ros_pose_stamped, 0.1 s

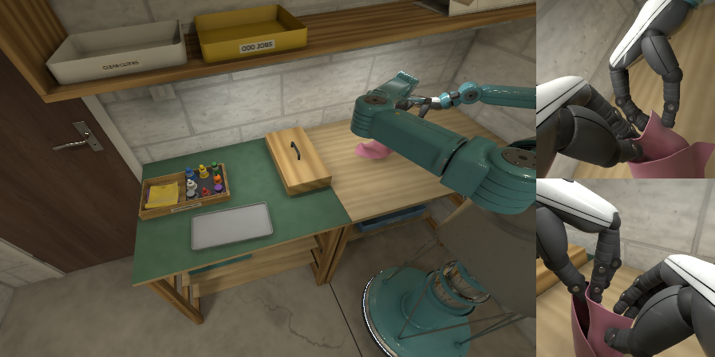R 559 -34 981, -16 66 -73, 97 23 0, 18, tips 15 31 124, 21 63 125, 4 64 125. L 564 7 1003, -5 -7 -100, -77 64 0, 0, tips 14 -39 125, 21 -48 125, 5 -47 126. Base. Camera -118 705 1609, 65 -13 -75, -26 -96 -6
right_pose: {position: {x: 0.5592, y: -0.0340, z: 0.9813}, orientation: {x: -0.578, y: -0.730, z: -0.224, w: 0.287}}
right_gripper: {position: 0.0179}
right_thumb: {thumb_x: 0.0153, thumb_y: 0.0305, thumb_z: 0.1238}
right_index: {index_x: 0.0210, index_y: 0.0626, index_z: 0.1250}
right_middle: {middle_x: 0.0044, middle_y: 0.0642, middle_z: 0.1250}
left_pose: {position: {x: 0.5639, y: 0.0068, z: 1.0031}, orientation: {x: 0.423, y: -0.905, z: 0.021, w: 0.040}}
left_gripper: {position: 0.0000}
left_thumb: {thumb_x: 0.0140, thumb_y: -0.0392, thumb_z: 0.1252}
left_index: {index_x: 0.0208, index_y: -0.0482, index_z: 0.1249}
left_middle: {middle_x: 0.0049, middle_y: -0.0474, middle_z: 0.1258}
base: {forward: 0.0000, left: 0.0000, turn_left: 0.000}

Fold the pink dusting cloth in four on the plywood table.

right_pose: {position: {x: 0.5588, y: -0.0311, z: 0.9786}, orientation: {x: -0.578, y: -0.730, z: -0.225, w: 0.287}}
right_gripper: {position: 0.0167}
right_thumb: {thumb_x: 0.0154, thumb_y: 0.0300, thumb_z: 0.1242}
right_index: {index_x: 0.0211, index_y: 0.0633, index_z: 0.1253}
right_middle: {middle_x: 0.0039, middle_y: 0.0646, middle_z: 0.1254}
left_pose: {position: {x: 0.5636, y: 0.0066, z: 1.0033}, orientation: {x: 0.422, y: -0.905, z: 0.021, w: 0.040}}
left_gripper: {position: 0.0005}
left_thumb: {thumb_x: 0.0176, thumb_y: -0.0664, thumb_z: 0.1137}
left_index: {index_x: 0.0191, index_y: -0.0312, index_z: 0.1172}
left_middle: {middle_x: 0.0051, middle_y: -0.0389, middle_z: 0.1212}
base: {forward: 0.0000, left: 0.0002, turn_left: 0.000}
